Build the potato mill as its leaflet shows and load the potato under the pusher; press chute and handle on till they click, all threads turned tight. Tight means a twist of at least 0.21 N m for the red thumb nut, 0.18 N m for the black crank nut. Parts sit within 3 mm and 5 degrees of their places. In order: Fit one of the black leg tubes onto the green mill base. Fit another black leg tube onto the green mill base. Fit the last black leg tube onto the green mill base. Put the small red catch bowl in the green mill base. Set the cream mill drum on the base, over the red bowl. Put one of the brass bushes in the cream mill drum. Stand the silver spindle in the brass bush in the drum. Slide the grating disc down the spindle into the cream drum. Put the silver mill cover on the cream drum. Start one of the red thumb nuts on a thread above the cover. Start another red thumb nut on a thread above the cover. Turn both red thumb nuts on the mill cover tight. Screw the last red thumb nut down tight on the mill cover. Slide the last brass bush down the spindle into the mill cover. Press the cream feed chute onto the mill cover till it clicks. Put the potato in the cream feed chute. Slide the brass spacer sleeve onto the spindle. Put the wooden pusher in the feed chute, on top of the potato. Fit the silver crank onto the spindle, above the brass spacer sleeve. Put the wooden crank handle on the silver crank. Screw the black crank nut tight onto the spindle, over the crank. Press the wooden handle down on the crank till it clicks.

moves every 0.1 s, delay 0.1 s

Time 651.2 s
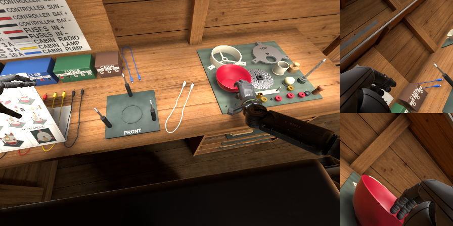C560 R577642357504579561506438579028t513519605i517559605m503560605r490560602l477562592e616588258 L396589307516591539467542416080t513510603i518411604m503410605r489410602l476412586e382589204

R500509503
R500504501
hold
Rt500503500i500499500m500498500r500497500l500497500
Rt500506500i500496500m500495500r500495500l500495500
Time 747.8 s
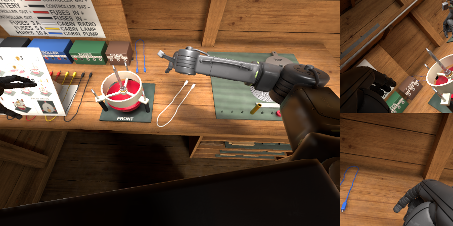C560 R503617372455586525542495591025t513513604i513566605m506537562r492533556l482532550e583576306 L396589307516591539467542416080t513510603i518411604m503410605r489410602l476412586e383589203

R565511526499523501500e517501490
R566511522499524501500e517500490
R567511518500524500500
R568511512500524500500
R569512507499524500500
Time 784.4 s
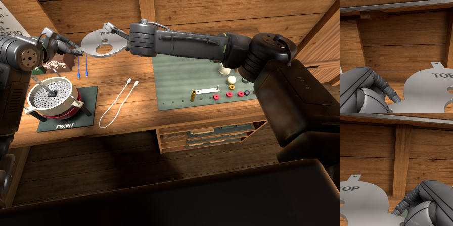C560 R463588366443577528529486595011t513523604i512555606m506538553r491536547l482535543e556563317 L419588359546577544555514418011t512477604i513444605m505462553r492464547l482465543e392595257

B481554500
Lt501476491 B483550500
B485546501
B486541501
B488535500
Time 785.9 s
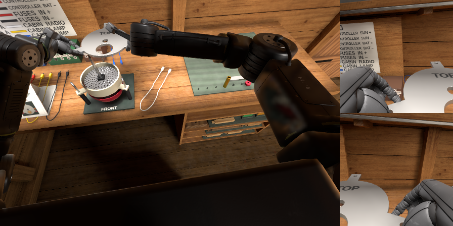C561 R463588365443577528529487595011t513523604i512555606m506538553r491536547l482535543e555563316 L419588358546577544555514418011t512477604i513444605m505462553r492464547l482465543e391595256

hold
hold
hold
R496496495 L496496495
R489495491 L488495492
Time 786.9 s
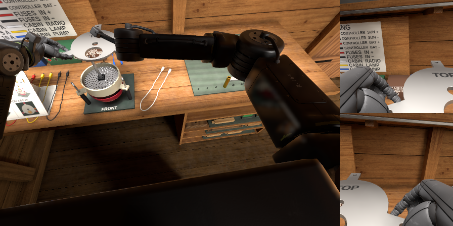C560 R452589360443577528530487595012t513521605i514554606m506538553r491536547l482535543e544559317 L408589353546577543554514417011t511477604i513444605m505462553r492464547l482465543e385593247

R486509490e482500498 L485509491t503476491
R494506494t501526491i504473487
L498502497
L500499498500500501500
hold
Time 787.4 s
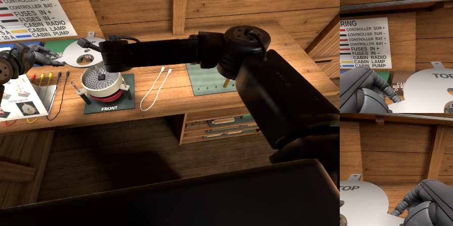C560 R446593357443577528530487595012t513521605i513554606m506538553r491536547l482535543e540559317 L402592351547577543554513417011t511477604i513444605m505462553r492464547l482465543e384593243

hold
hold
R502503498501500500500 L501504498501500500500
R501507498502500499500 L501509497502500500500
R501512498 L500514497
R501514499 L500515498
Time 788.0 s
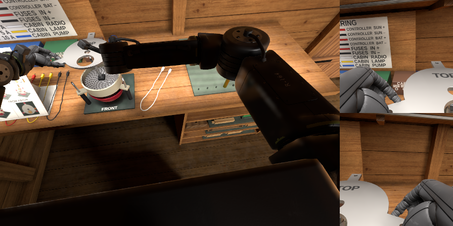C560 R446595357444577529530486595012t513521605i513554606m506538553r491536547l482535543e539561316 L402595350546577543554514417011t512477604i513444605m505462553r492464547l482465543e384594242

R502517499 L501517498
R502521499 L502520498
R502524498e498512498 L502524498
R502527498e498514497 L502528498
R502527498e498514497 L501528498
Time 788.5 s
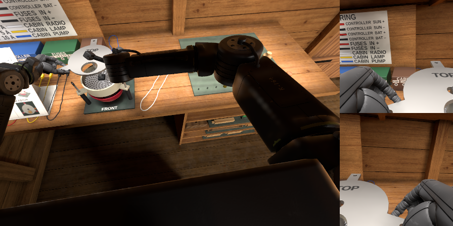C560 R446603357444577529529486594012t513521605i513554606m506538553r491536547l482535543e539565316 L402603350546577544554515417011t512477604i513444605m505462553r492464547l482465543e386597239

R502526498e499515496 L501526498
R502522498e497511497 L501521498
R502516498 L502515498
R502509498 L501509498
hold
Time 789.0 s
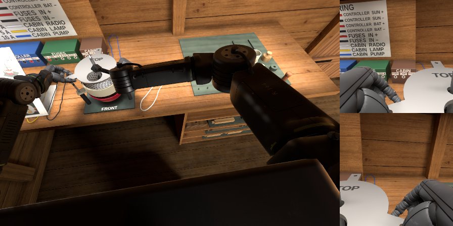C560 R446613357444577529529486594012t513521605i513554606m506538553r491536547l482535543e538570315 L402613350547577544554514417011t512477604i513444605m505462553r492464547l482465543e388600237

R502500499
hold
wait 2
R502499499501500501500 L502498499
R503500499 L502499499
R503501499 L502500499
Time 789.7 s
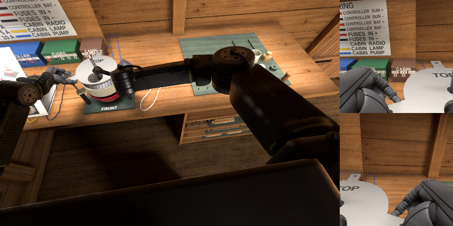C560 R446614357444577529529486594012t513521605i513554606m506538553r491536547l482535543e538570314 L402614350546577544554514417011t512477604i513444605m505462553r492464547l482465543e388600237

R502502499 L501501499
R502503499 L501502499
R502504499 L501504499
R502505499 L501505499
R502505498 L501505498
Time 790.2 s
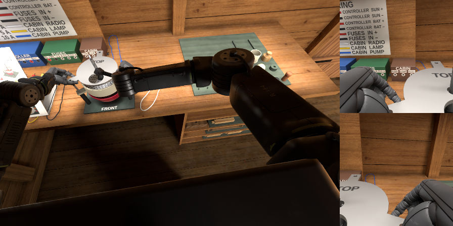C560 R446616357443577530529486594012t513521605i513554606m506538553r491536547l482535543e538571314 L402616350546577544554514417011t512477604i513444605m505462553r492464547l482465543e389601237

R502504498
hold
L501499499
hold
L501498499
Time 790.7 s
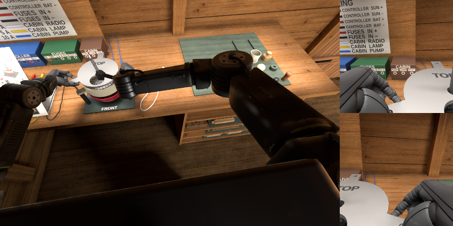C560 R446618357443577529530486594012t513521605i513554606m506538553r491536547l482535543e538573314 L402617350546577544554514417011t512477604i513444605m505462553r492464547l482465543e389602237

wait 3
L501497498
hold
hold
L501498499
hold
hold
R501500499 L501501499
R501503499501500499500 L501504498501499500500
R501505499 L501507498501499499500
R501506499 L501507498
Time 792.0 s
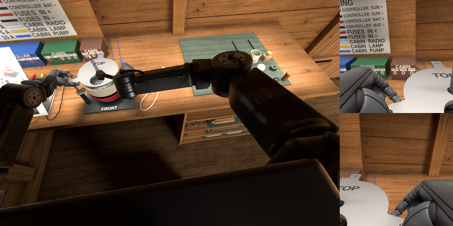C560 R446618357443577530530485594012t513521605i513554606m506538553r491536547l482535543e538573314 L402618350546577544554515417011t512477604i513444605m505462553r492464547l482465543e389602237

R502506499 L501507499
R502505499 L501505499
R502503499 L501503499
hold
hold
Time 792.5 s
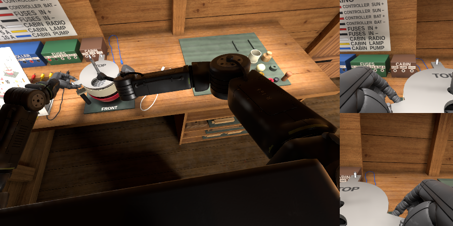C560 R446621357444577530529485594012t513521605i513554606m506538553r491536547l482535543e538574313 L402621350547576544555514418011t512476604i513444605m505462553r492464547l482465543e390603237

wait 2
R501502499t499513497i502486496 L501499499500500500500t502488497i502513496
Rt500501500i500499500 Lt500499500i500501500
Rt500499500i500501500 Lt500501500i500499500
Rt500498500i500501500 Lt500502500i500499500
Rt500498500i500501500 Lt500502500i500499500
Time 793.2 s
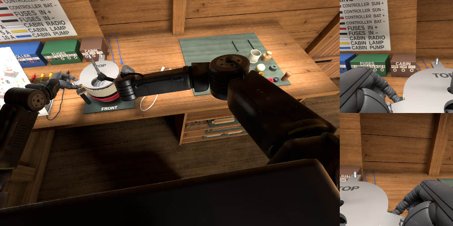C560 R446621357444577530529485594015t514520605i512556606m506538553r491536547l482535543e537575313 L402621350547576544555514417014t512478604i512442606m505462553r492464547l482465543e390603237

R501499499500500500500t500498500i500502500 Lt500502500i500498500
Rt500493499i500509499m500499503r500498502l500500502 Lt500509500i500492500m500501503r500500501l500500502
Ri500509499m500500505r500498503l500499503 Lt500508500i500493500m500501506r500502505l500501502
Rt499496500m499500505r500498505l501498505 Li500496500m500502506r500501504l500502505
Rm499500505r500500504 Lm500500505l500501503
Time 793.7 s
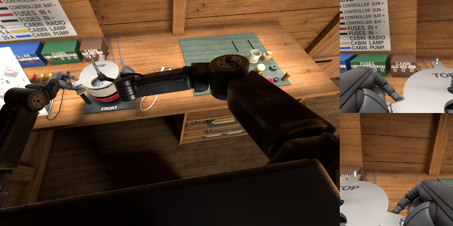C560 R446621357444577530529485594025t513513604i512564605m506537556r491534549l481534545e537575313 L402621350547576544555514418025t512486605i512435606m505463557r492465550l482466544e390603237

Rm500499504r500500503l500500503 Lt501500500m500500505r500500502
Rm500499504l500500502 Lm500499504l501500501
R504496498m500499504r500500502 L500497498m500499504r500500502l501500501
R508491497m500500503 L497491495m500499504l500500501
R513483494m500500503r500500502l500500501e513490505 L492483491m500499504r500500502l500500501
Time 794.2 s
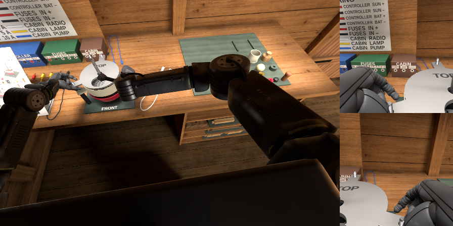C560 R447621357444577530529485594025t513513605i512566605m505536562r491534554l482533549e538575314 L402621350547576544555514418025t513487604i512435606m505464562r492465553l482467548e390603237

R518476490m500501500e519484507 L487475486m500500501l500500501
R519474488 L486474484m500500499l500500501
R517477490m500500499 L488477486r500501501l500500501
R512484493 L493484491
L497491495
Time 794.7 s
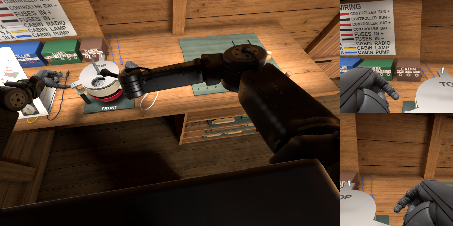C560 R453612354444577530529485594026t513513605i512566605m505537563r491534555l482533550e545570316 L396612345547576545555514418025t513487604i512435606m505463563r492466555l482467549e385598232

hold
hold
hold
R497504500
R493510502 L501499499
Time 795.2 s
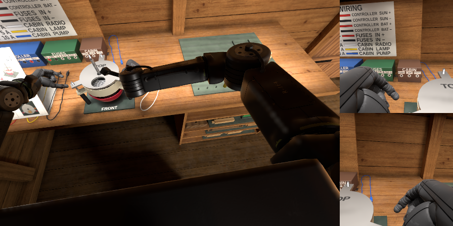C560 R454611353444577530529485594026t513513605i512566605m505536562r491534555l482533550e546569316 L396611344547576544555514418025t513487604i512435606m505463563r492466555l482467549e384596231

R488516505
R485520506
R486519505
R488516504500500500500
R492512503
